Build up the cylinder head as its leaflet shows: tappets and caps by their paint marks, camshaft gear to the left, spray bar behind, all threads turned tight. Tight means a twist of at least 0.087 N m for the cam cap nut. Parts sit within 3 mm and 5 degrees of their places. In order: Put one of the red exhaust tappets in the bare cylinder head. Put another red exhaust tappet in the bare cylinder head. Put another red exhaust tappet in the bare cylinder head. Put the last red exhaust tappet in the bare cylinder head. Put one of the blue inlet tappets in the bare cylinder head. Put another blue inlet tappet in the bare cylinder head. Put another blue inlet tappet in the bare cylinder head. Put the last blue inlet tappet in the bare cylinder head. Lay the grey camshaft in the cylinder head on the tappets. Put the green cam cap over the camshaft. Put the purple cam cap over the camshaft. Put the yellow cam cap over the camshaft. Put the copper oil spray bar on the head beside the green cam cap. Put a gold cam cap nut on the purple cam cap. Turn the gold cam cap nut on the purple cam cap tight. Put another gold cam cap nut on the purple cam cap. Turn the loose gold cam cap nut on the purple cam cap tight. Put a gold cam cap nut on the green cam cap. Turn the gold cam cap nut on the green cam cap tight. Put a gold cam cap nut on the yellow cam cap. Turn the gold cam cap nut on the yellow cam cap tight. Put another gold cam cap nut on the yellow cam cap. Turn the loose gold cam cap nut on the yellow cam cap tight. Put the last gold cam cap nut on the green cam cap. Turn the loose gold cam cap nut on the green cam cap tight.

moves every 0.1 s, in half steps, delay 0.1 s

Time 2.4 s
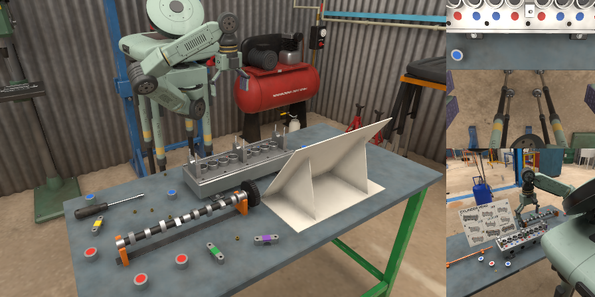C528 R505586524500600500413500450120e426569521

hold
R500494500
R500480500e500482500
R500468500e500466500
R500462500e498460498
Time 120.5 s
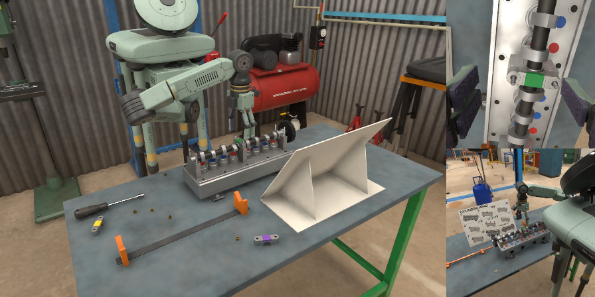C528 R514613494500600501435500576082e431581477

R512508388498472500500e498494502
R510514390498476500500e507506495
R510516392498476500500e518520486
R513522394498474498500e519512490
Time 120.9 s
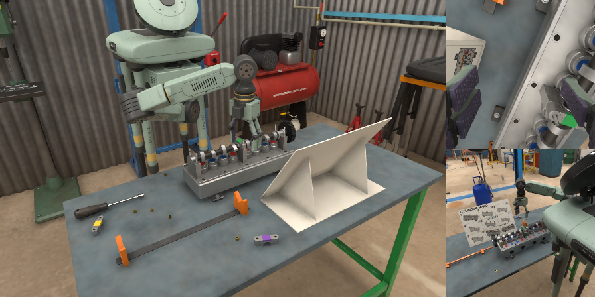C528 R516614471500600501421499561082e431581477

R515528393498472498503e523500494
R517534395498468500500e529508491
R518540399498468500500
R520550403498470498500
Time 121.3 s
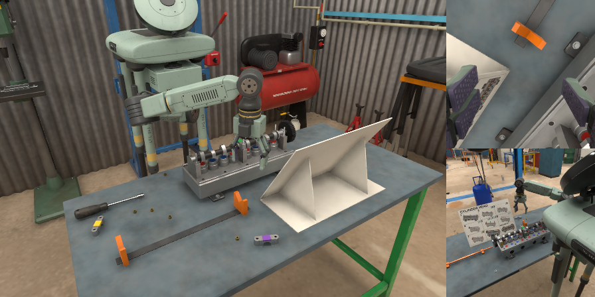C528 R519619449499600501410499543085e436584474

R521556407498472498500
R524560410498474498500
R524566412498474500500
R523570414496472501500
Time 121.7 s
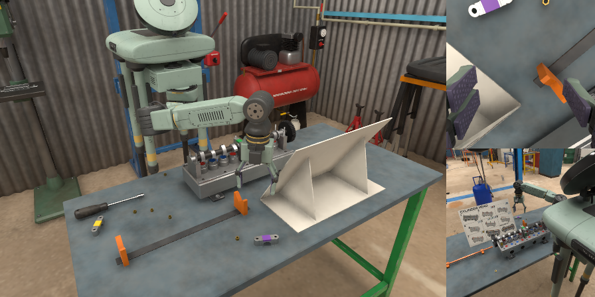C528 R523630430500600501403500524085e446591470

R521572419496468499503
R518572436498466498500
R514566455498466498500
R510550476496476499500
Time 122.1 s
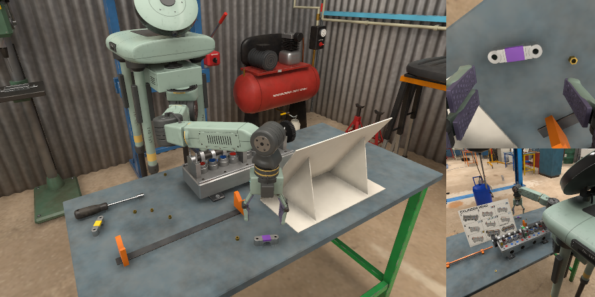C528 R526645413500600501400500501088e457599468

R504534491498488500500
R502518498498496500500
R502506500
hold
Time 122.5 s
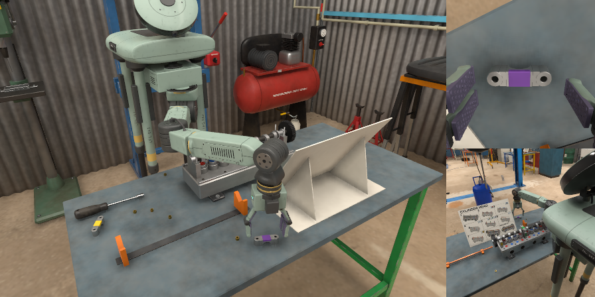C528 R528652410499600500401499490088e459603468

hold
hold
R500506500
R500514500
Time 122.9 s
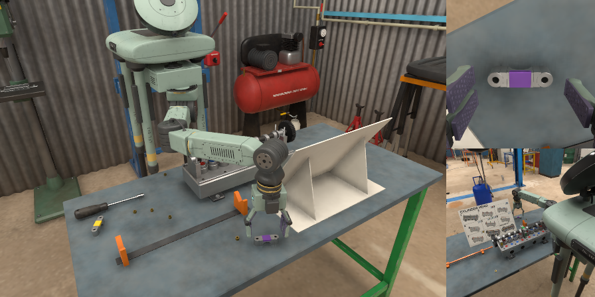C528 R528653410500600500401500490088e459603468

R500520500
R500524500
R500522500
R500516500
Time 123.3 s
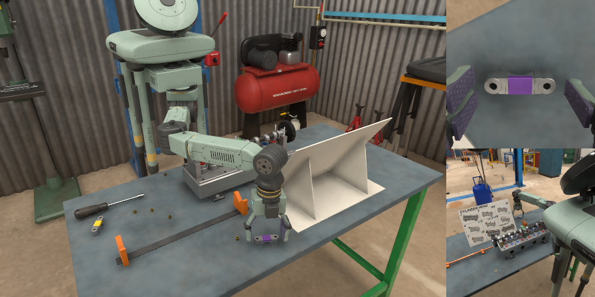C528 R528657410500600500401500490088e458604467

R500508500
R500504500
hold
R500500500500500500478
hold
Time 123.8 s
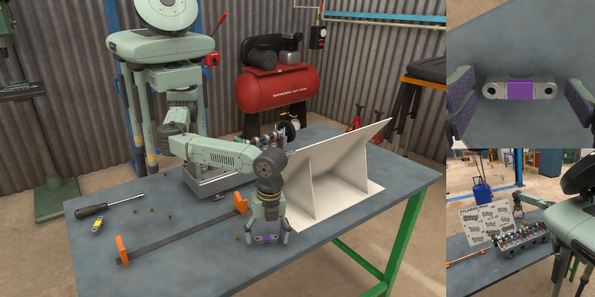C528 R528659410500600500401500490088e458606467

hold
hold
hold
hold
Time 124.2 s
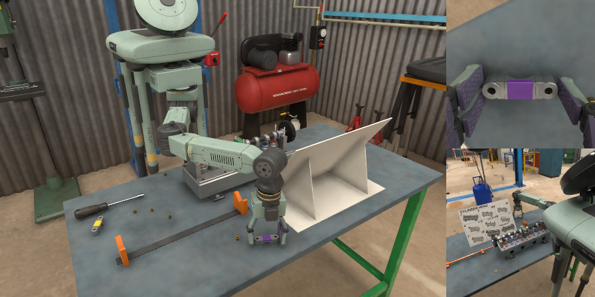C528 R528658410500600500401500490070e458606467

hold
R500500500500500500495
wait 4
R500488500
R500472502500504500500
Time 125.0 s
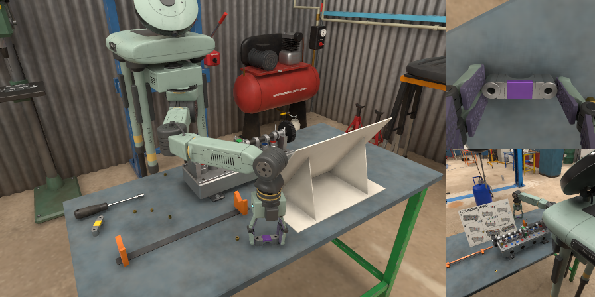C528 R528658410500600500401500490070e458606467

R491448508500516500500
R481428516500528500500
R466412527500532500500
R458408536500532500500
